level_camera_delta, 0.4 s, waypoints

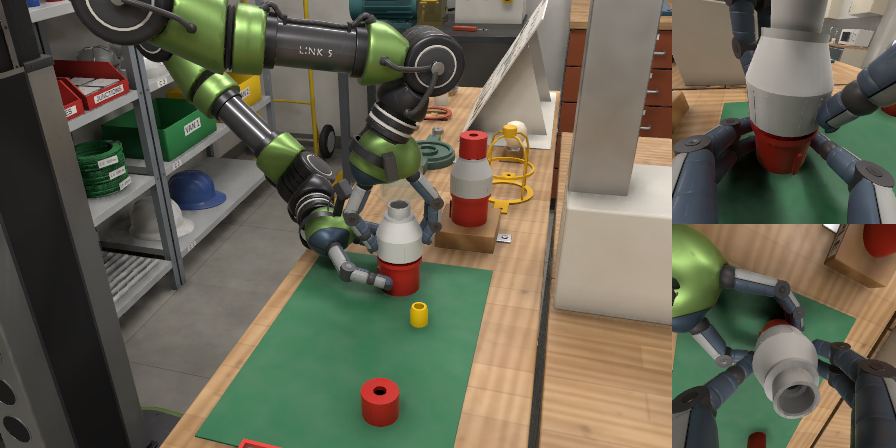R 63 411 740, 15 99 0, 98 -15 13, 54, tips 0 -36 145, 12 36 147, -12 35 146. L 60 468 744, 77 26 -58, -60 0 -80, 49, tips 0 33 145, 12 -33 146, -12 -34 147. Camera 492, -2 46 89, 100 5 0

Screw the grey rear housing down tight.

R500501502502624500485t500524494i500480496m500481496 L500501499500492500486t500477494i500520496m500521495
